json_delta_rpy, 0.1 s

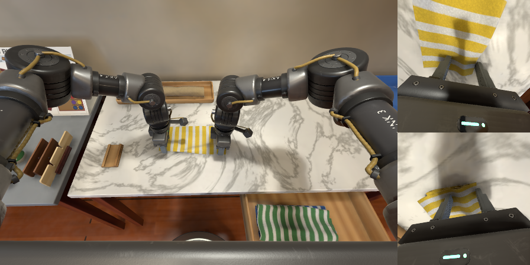R 511 -88 836, 5 0 -100, -100 4 -5, 55. L 521 137 835, 5 1 -100, -100 4 -5, 58. Base. Head 0 54. Camera 122 0 1472, 58 0 -81, 0 -100 0

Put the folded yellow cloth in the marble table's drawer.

{"right": {"position": {"x": 0.8, "y": 0.4, "z": 0.4}, "grip": 0.46}, "left": {"position": {"x": 0.9, "y": -0.4, "z": -0.5}, "rotation": {"roll": 0.0, "pitch": -0.2, "yaw": 0.0}, "grip": 0.49}}
